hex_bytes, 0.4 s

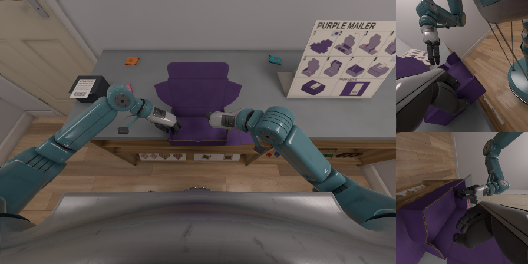R 73 421 277, -1 73 69, -100 -1 0, 12, tips 15 33 124, 21 59 126, 4 60 125. L -112 488 250, 4 100 0, -100 4 -1, 5, tips 16 -39 123, 21 -58 124, 4 -59 123. Base. Head 0 63. Camera 1281, 0 89 45, 100 0 0

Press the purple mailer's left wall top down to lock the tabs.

6D1AEB7D0839B4F85BFFF8028478018017AC8038007A8802800800800800800800FFF80080080080080080080981A7FA800800800800800
